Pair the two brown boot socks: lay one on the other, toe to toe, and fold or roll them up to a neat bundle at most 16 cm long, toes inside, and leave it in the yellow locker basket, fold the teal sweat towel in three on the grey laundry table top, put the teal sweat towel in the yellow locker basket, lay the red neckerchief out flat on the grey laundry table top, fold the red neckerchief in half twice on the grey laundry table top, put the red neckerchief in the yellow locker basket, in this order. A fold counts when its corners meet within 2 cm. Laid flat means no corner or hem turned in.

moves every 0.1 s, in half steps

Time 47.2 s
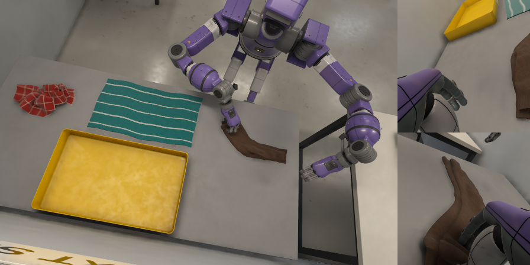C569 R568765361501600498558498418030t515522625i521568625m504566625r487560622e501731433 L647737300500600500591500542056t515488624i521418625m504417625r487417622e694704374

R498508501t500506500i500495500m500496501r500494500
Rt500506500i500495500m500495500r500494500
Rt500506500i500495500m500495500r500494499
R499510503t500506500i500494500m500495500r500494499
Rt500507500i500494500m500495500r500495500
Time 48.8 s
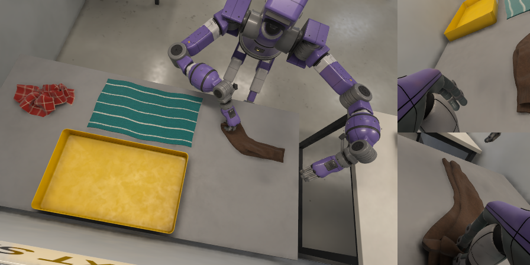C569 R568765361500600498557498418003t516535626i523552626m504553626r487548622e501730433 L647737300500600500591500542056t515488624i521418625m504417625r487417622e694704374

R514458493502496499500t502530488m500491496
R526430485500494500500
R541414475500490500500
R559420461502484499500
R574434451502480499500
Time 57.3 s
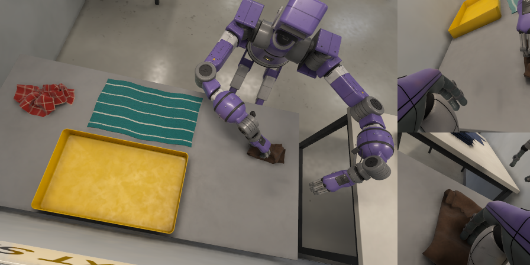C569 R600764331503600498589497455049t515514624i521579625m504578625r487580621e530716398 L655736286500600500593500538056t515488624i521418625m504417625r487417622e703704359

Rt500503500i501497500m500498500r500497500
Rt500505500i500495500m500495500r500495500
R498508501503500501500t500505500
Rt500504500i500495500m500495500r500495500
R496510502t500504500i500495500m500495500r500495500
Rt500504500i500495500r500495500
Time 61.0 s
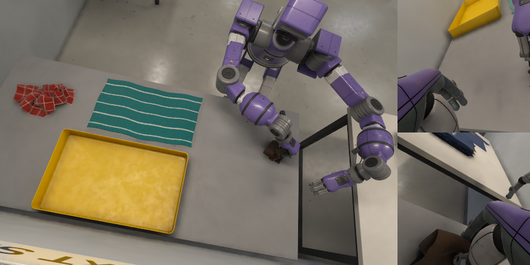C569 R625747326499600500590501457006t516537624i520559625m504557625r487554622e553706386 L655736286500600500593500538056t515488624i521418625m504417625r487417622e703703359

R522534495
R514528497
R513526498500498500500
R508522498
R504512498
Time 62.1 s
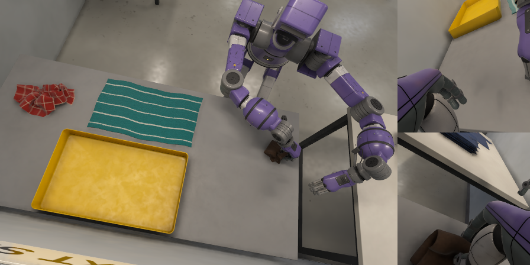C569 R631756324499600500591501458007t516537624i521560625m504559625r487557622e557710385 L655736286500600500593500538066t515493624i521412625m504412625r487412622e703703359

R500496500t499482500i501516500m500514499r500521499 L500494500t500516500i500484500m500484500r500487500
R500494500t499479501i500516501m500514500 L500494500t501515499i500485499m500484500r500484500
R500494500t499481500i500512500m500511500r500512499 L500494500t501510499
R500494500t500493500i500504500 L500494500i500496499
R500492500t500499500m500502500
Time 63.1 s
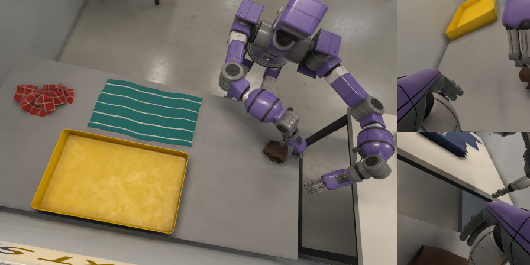C569 R628738326500600500586500449044t515517624i521577625m504576625r487577621e554700386 L654736288500600500594500534096t516512623i521394624m504394625r487393622e704703359

R446438527500548500500 L490502539500518500500
R440452528500556500500 L488498542500520500500
R440462528500556500500 L488498542500520500500
R440464528500556500500 L486498543501520502500
R438468529502556499500e459448539 L484500544501520502500
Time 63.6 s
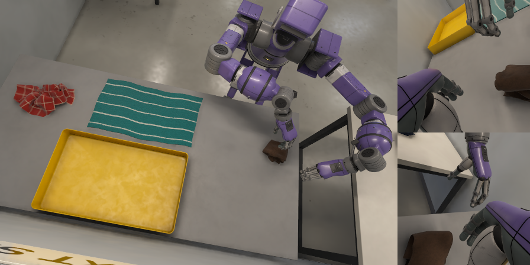C569 R613727333500600499554499416044t515517624i521577625m504576625r487577621e538684395 L651736298500600500598500518096t516512623i521394624m504394625r487393622e709705362

R440472528502556499500e467452537 L476502546502520499500
R438476527500556500500e475454535 L466504548502518499500
R438480529500556500500 L454508550500518500500
R440486528503556501500 L445512550500516500500
R440488528503558501500 L439514553500516500500
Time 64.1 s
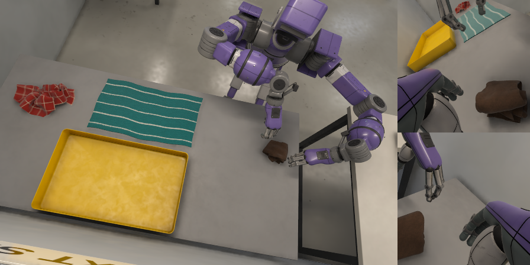C569 R596721341500600500500500400044t515517624i521577625m504576625r487577621e530673405 L639738313500600500600500500096t516512623i521394624m504394625r487393622e710706364

R440492528501556502500 L437516552501516502500e493502495
R440492528500554500500 L439514551501516502500
R444492526500550500500e488500511 L442512549502514499500
R454494521503542501500e488516499 L451512540502512499500
R471498513503528501500 L466508526501508502500
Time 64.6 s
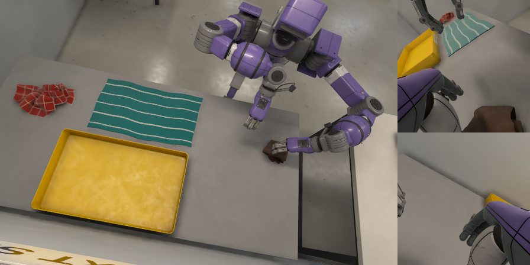C569 R581719348500600500458500409044t515517624i521577625m504576625r487577621e526672409 L625741325501600500599499487096t516512623i521394624m504394625r487393622e707707361

R485498505501514502500 L484506513
hold
L501500502
R502502499502500499500
hold
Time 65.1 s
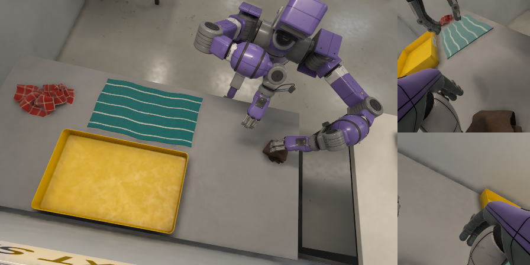C569 R580719348500600500454500411044t515517624i521577625m504576625r487577621e526672409 L624741326500600500599500486096t516512623i521394624m504394625r487393622e706707361

L500504500
L504524503500506500500
L509548504500510500500
R500500500 L509570504500510500500
L507582505499508498500
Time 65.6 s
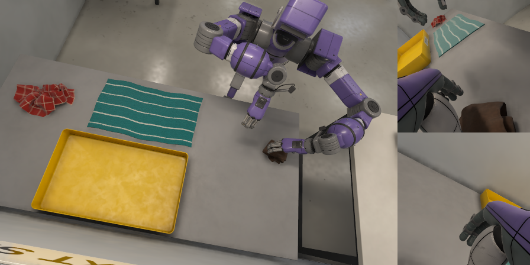C569 R580719348500600500454500411044t515517624i521577625m504576625r487577621e526672409 L625750327500600500598500481096t516512623i521394624m504394625r487393622e707711362

L504570504
L503546501
L500534500e501506502
L500530500e500502500
L500518500
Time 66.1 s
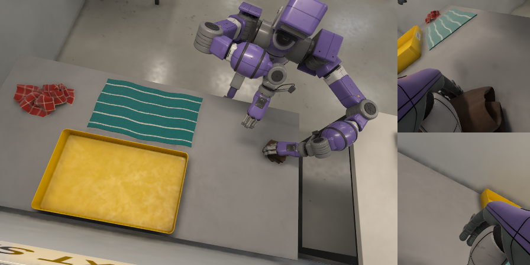C569 R580719348500600500454500411044t515517624i521577625m504576625r487577621e526672409 L626764327501600500598499479096t516512623i521394624m504394625r487393622e707715362

hold
hold
hold
Lt500499500i500501500m500501500r500501500
Lt499494501i500506501m500507500r500506500
Lt499489501i500511501m500512500r500512500
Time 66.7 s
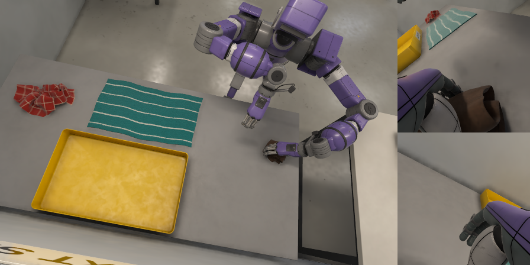C569 R580719348500600500454500411044t515517624i521577625m504576625r487577621e526672409 L626765327500600500598500479095t515508624i521399625m504398625r487398622e708715362

Lt500485501i500514501m500512500r500511500
Lt500487500i500512500m500512500r500511500
Lt500488500i500512500m500512500r500511500
Lt500489500i500511500m500512500r500511500
Lt500494500i500505500m500505500r500505500
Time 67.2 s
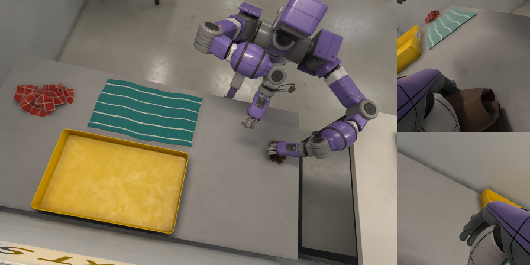C569 R580719348500600500454500411044t515517624i521577625m504576625r487577621e526672409 L626765327500600500598500479059t515490624i521417625m504416625r488415622e708715362

Lt500496500i500504500m500505500r500505500
Lt500495500i500503500m500502500r500507500
Lt501486498i500509499m500505499
Lt501478496i500513498m500507499r500506500
Lt501484497m500507499r500505500
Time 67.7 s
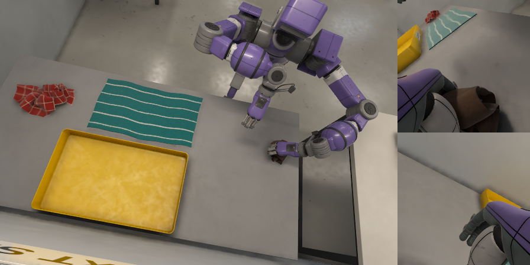C569 R580719348500600500454500411044t515517624i521577625m504576625r487577621e526672409 L626765327500600500598500479030t516471622i521429624m504424624r488424622e708715362

Lt500494500i500506500m500506500r500507500
Lt500502501r500507500
Lt499504502i500501501r500506500
Li500501500m500502500r500505500
Lt499502500
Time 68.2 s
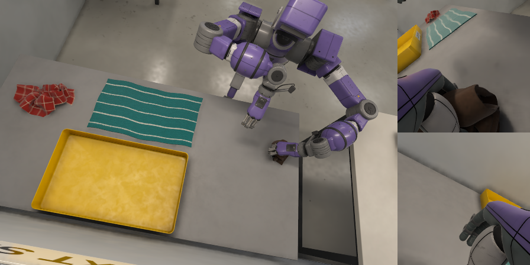C569 R580719348500600500454500411044t515517624i521577625m504576625r487577621e526672409 L626765327500600500598500479028t515474624i521431625m504429625r488434622e708715362

L500498500t500501500i500501500m500502500r500503500
L500480500t500501500
L500458500
L501430497501498502500t500501500
L505408493501494502500
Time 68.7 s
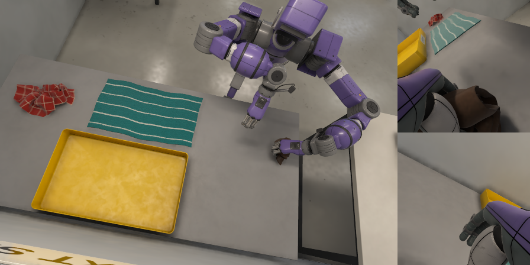C569 R580719348500600500454500411044t515517624i521577625m504576625r487577621e526672409 L626753327500600500598500480030t515476624i521432625m504431625r488436622e708712362

L515400477500480500500
L525408461500466500500
L532424448500456500500i500499500e510466506
L538440438500448500500
L540452433500444500500
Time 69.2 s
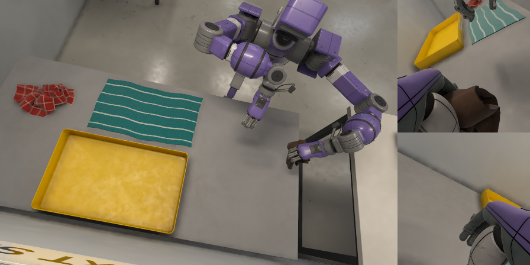C569 R580719348500600500454500411044t515517624i521577625m504576625r487577621e526672409 L634733314500600500599500517031t515476624i521431625m504431625r488436622e710704363

L538456434500444500500
L539456435500446500500
L537458441500450500500
L527468452499460498500
L519476466499470498500
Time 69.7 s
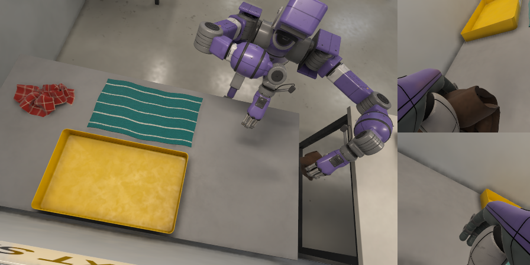C569 R580719348500600500454500411044t515517624i521577625m504576625r487577621e526672409 L642723300499600501583500556031t515476624i521430625m504431625r488436622e709700363

L510490484
L504496494498496501500
hold
hold
hold
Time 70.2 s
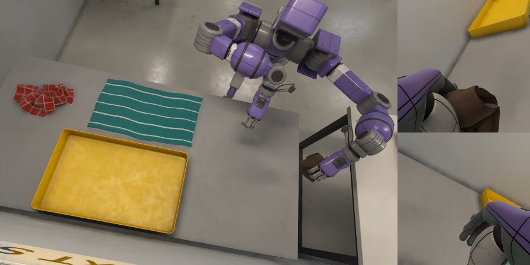C569 R580719348500600500454500411044t515517624i521577625m504576625r487577621e526672409 L643721298499600500579501561031t515476624i521430625m504431625r488436622e709700363

hold
hold
B501499499
B502496495
B505491490
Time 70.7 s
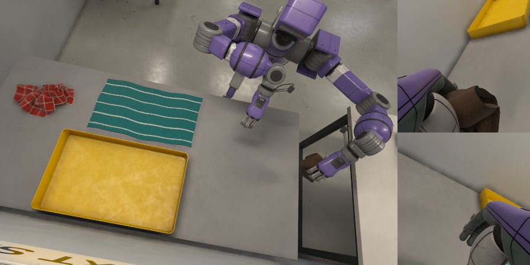C569 R578719348500600500453500412044t515517624i521577625m504576625r487577621e525672409 L641722297499600500580501560031t515476624i521430625m504431625r488436622e708700362

B508485485
B510481480
B512476475
B514473471
B516470468
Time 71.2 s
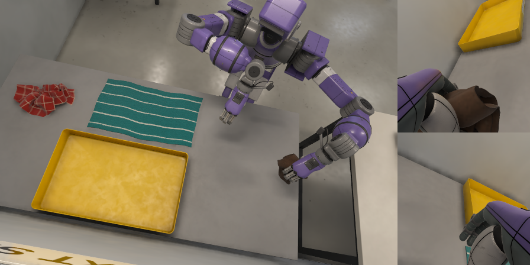C569 R555719352500600500446500416044t515517624i521577625m504576625r487577621e509672417 L613721296499600500585501553031t515476624i521430625m504431625r488436622e687700355

B517467464
B518465462
B519462460
B520461459
B520461459
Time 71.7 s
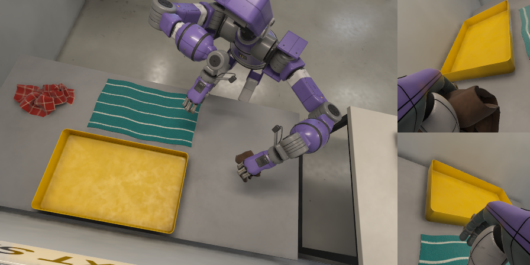C569 R517719362500600500434500425044t515517624i521577625m504576625r487577621e482672433 L566722298499600500592500540031t515476624i521430625m504431625r488436622e650700347

B520461459
B519463460
B517465462
B517467465
B516470468
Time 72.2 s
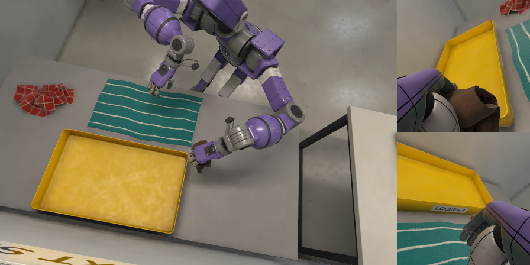C569 R482719378500600500424500435044t515517624i521577625m504576625r487577621e457672453 L522721308500600500596500527031t515476624i521430625m504431625r488436622e610700343

B514473471
B512476475
B510481480
B508486484
B505491489
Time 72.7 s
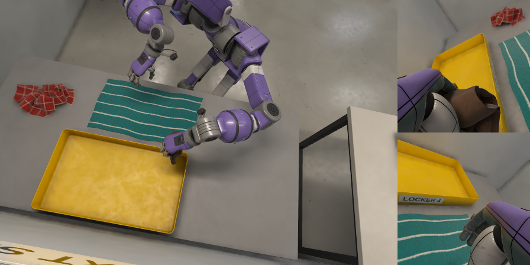C569 R464719389500600500419500441044t515517624i521577625m504576625r487577621e443672467 L497722315500600500598500519031t515476624i521430625m504431625r488436622e587700344

B502495495
hold
hold
hold
hold
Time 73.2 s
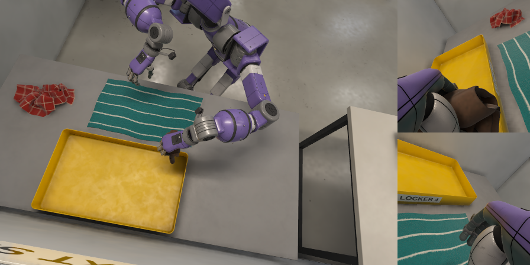C569 R463719389500600500419500441044t515517624i521577625m504576625r487577621e442672468 L496722316499600500598501519031t515476624i521430625m504431625r488436622e584700345

hold
hold
hold
hold
hold
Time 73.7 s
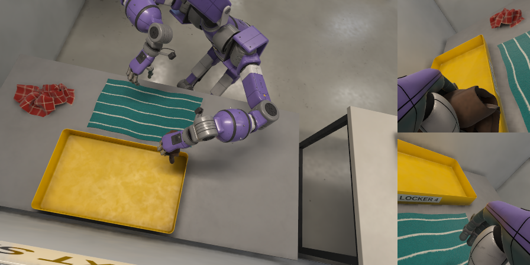C569 R463719389500600500419500441044t515517624i521577625m504576625r487577621e442672468 L496722316499600500598501519031t515476624i521430625m504431625r488436622e584700345

L497502477498492505500
L493504452496480511500
L488508423494468519500
L483512401492460524500
L483516387489454526500
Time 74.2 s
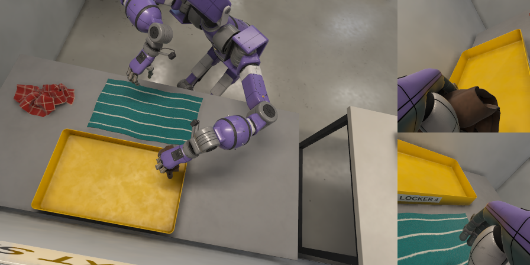C569 R463719389500600500419500441044t515517624i521577625m504576625r487577621e442672468 L494723300487599496591513539031t515476624i521430625m504431625r488436622e584702344

L483518387485452523500
L483524387482452522500
L482532386481452521500e464512496
L483542392481452516500
L483552401482454514500
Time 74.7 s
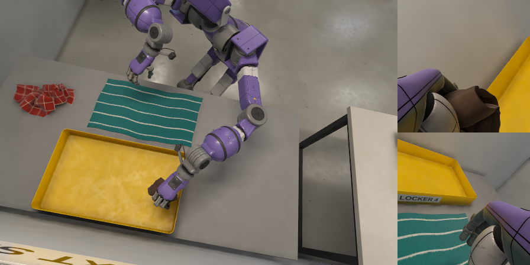C569 R463719389500600500419500441044t515517624i521577625m504576625r487577621e442672468 L488732267476593472559537572031t515476624i521430625m504431625r488436622e575705343

L486576420483464511500
L487594439487474509500
L489598461491484505500
L493586481
L496564493
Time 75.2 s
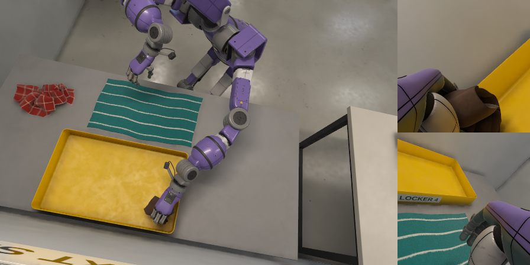C569 R463719389500600500419500441044t515517624i521577625m504576625r487577621e442672468 L486754255477589461545545577031t515476624i521430625m504431625r488436622e562716345

L498544496
L498532496
L497530499500498500500
L497518499
hold
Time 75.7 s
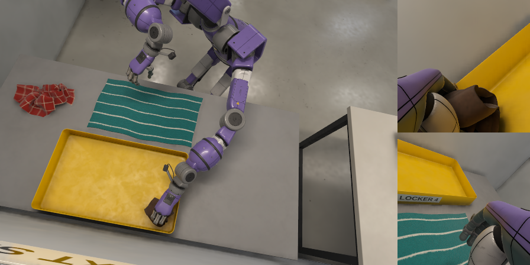C569 R463719389500600500419500441044t515517624i521577625m504576625r487577621e442672468 L485761254477589461544545577031t515476624i521430625m504431625r488436622e559720346

hold
hold
L501498502t500501500
L501496502t500506501i500495501m500494501r500493501
L501496502t500515501i500485501m500484501r500481501
L501494502t500520500i500479500m500483501r500476500
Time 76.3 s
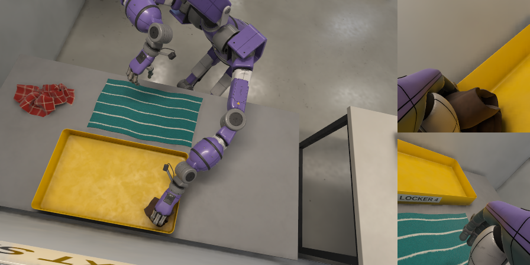C569 R463719389500600500419500441044t515517624i521577625m504576625r487577621e442672468 L485760255477589461544545577051t515486625i521420626m504420626r487423623e559720346

L502494504t500516500m500484500r500483499
L502494504r500488498
L500494504r500494499
L499494503i500499500
L501494502
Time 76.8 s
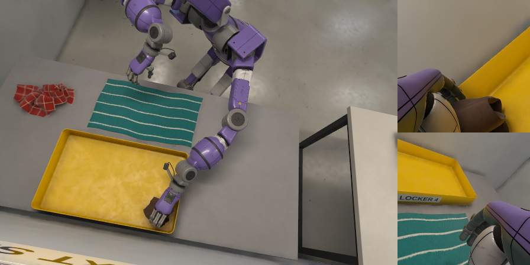C569 R463719389500600500419500441044t515517624i521577625m504576625r487577621e442672468 L486759256478589461544545577075t515499625i521408626m504408626r487407622e561720345

L501494502
L499494503
L499492503e504490498
L500476500e505480497
L499454498500502500500
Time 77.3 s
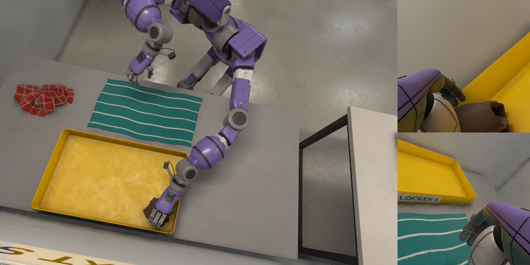C569 R463719389500600500419500441044t515517624i521577625m504576625r487577621e442672468 L486755256478589460544546577076t515499625i521408626m504408626r487407622e562717345

L494426510504508498500
L484408526507514496500
L473414554510526493500
L463436582514538488500
R499502503500504500500 L458454598515542486500
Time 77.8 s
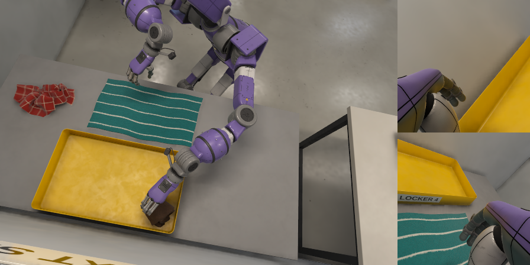C569 R463719390500600500419500442044t515517624i521577625m504576625r487577621e442672468 L479735270476593473563536569076t515499625i521408626m504408626r487407622e566708344

R496504506500508500500 L455466601515544486500
R491510513500516500500 L452476605514542484500e489478501
R484514522500526500500 L449484607514540484500e479480502
R479520529500538500500 L448494605512538485500e472484503
R475524535500546500500 L446500606510538484500e464492505
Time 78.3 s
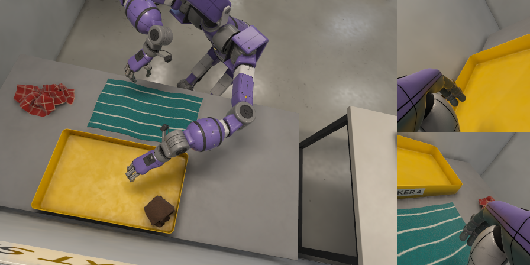C569 R459723395500600500407500463044t515517624i521577625m504576625r487577621e442672469 L467731298483598491588519543076t515499625i521408626m504408626r487407622e562703344

R472528539500550500500 L446502606507536483500e456494506
R471528540500550500500 L446502606507534483500e451494509
R472528541501552502500 L445502609507534483500e445492512
R474528538503548501500 L450504600505532484500e449490515
R480522531502540499500 L458502582503526487500
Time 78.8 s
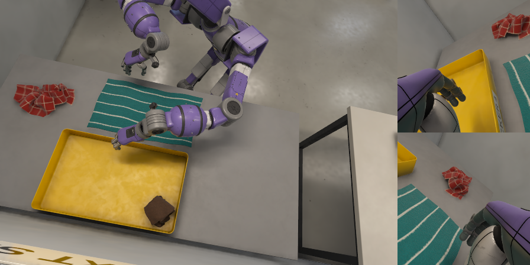C569 R452730405500600500400500507044t515517624i521577625m504576625r487577621e441674469 L453731326497600499599503515076t515499625i521408626m504408626r487407622e550701346

R484514522500528500500e501496502 L472500555503518492500
R492506511501514502500e504488503 L486500530502510495500
Re503492501
hold
R500500500500500500500
hold
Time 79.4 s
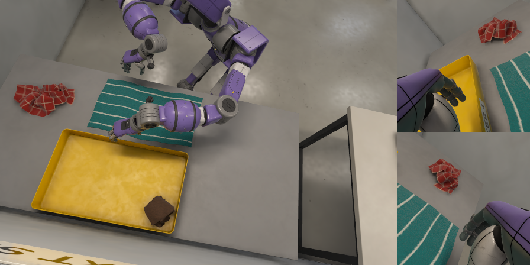C569 R450731407500600500401500517044t515517624i521577625m504576625r487577621e441673469 L451731331500600500600500509076t515499625i521408626m504408626r487407622e545700348

R500502500 L498502501t500499500i500502500m500503500r500503500
R500510500 L493510508500504500500t500494500i500508500m500508500r500509500
R500518500 L485518519500508500500t500490500i500511500m500512500r500512500
R500524500 L481524525500510500500t500490500i500511500m500512500r500512500
R500526500 L480524526501512502500t500491500i500505500m500505500r500505500
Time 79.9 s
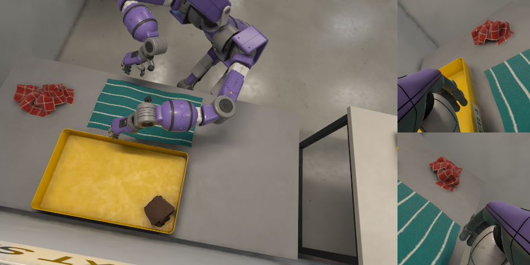C569 R450735407500600500401500517044t515517624i521577625m504576625r487577621e440675468 L448735335500600500600500503053t515489625i521420626m504421626r487420622e543702349

R500526500 L479526529501512502500t500493500i500505500m500504500r500504500
R500526500 L479528529500512500500t500497499m500503499
R500526500 L479528529500512500500t500501500i500502500m500502500
R500528500 L478526527500512500500t500498500i500502500m500501500
R500528500 L479526529500512500500t500490499i500506499m500503500
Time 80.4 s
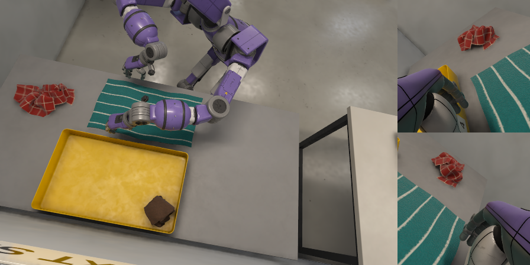C569 R450743407500600500401500517044t515517624i521577625m504576625r487577621e439679467 L442742343500600500600500492045t515484625i521424626m504424625r487423622e538706351

R500526500e498508496 L480526528500512500500t500498500i500501500m500499500
R500524500e498508496 L481526525500512500500i500498500m500499500
R500520500e498508496 L482522522501510502500
R500514500e499504498 L489514514
hold
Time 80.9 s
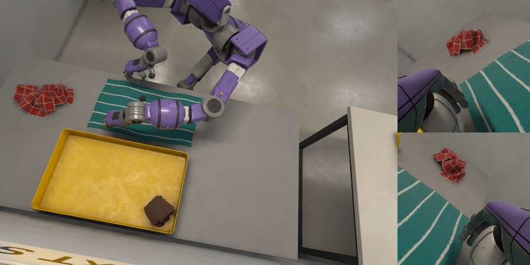C569 R450748407500600500401500517044t515517624i521577625m504576625r487577621e439681466 L438748348500600501599501484044t515482625i521424625m504424625r487423622e534709353

hold
hold
R498524501499502498500 L500524500499500498500
R498552501 L498552501
R498574501 L498576501499502498500e497530504
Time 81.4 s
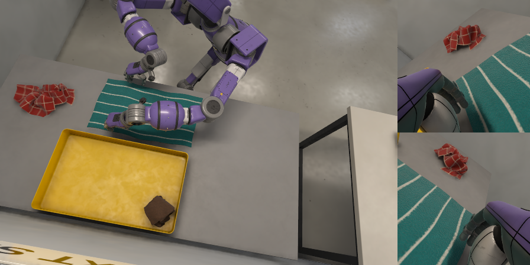C569 R450755408501600500402501518044t515517624i521577625m504576625r487577621e438684465 L438755349500600500599500483044t515483625i521423625m504424625r487423622e534712353

R498578501 L498580501e500530504
R500560500 L501560502
R500538500 L501538502
R500516500 L500514500
L500508500499500498500
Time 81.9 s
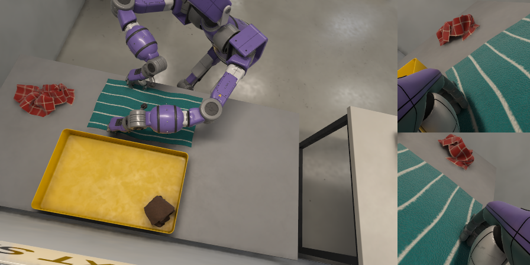C569 R450765408500600499402500518044t515517624i521577625m504576625r487577621e438692463 L438765349500600500599500483044t515483625i521423625m504424625r487423622e534717354

hold
Rt501501500
Rt501503500i500497500m500498500r500498500 Lt500497500i500503500m500502500r500503500
Rt500505500i500495500m500496500r500496500 Lt500494500i500505500m500505500r500505500
Rr500495500 L502508499r500505500
Ri500495500m500496500r500496500 L502510499t500495500i500505500m500505500r500505500
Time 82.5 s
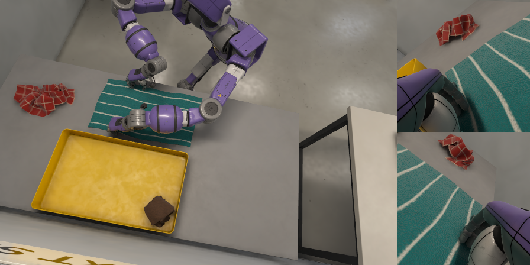C569 R450765407500600499402500518038t515519624i521573625m504573625r487573621e438692463 L438765349500600500599500483036t515479625i521427625m504428625r488428622e533717354

Rt500504500i500495500m500496500r500496500 Lt500495500i500505500m500504500r500505500
Ri500495500m500496501r500496500 Lt500495500m500504500r500505500
Rt500504500i500495500m500496501r500496500 Lt500494499i500505500m500504500r500505500
Rt500505500i500495500m500496500r500496500 Lt500494499i500505500m500504500r500505500
Ri500495500m500495500r500496500 L501512497i500505500m500504500r500505500
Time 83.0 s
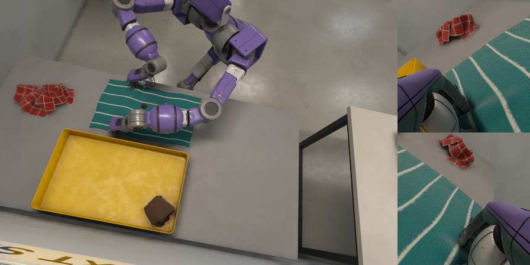C569 R450765407500600499402500518029t514523624i521567626m504566625r487567621e438692463 L438765349500600500599500483024t515473624i521434625m504434625r488436622e533717354

Rt500505500i500494500m500495500r500496500 Lt500496500i500505500m500504500r500505500
Rt500505500i500494500m500496500r500496500 Li500505500m500504500r500505500
Rt500506500i500494500m500495500r500496500 Lt500496500i500505500m500504500r500505500
Rt500506500i500494500m500496500r500496500 Lt500496500i500505500m500504500r500505500
Rt500506500i500494500m500496501r500496500 Lt500495500i500505500m500504501r500505500
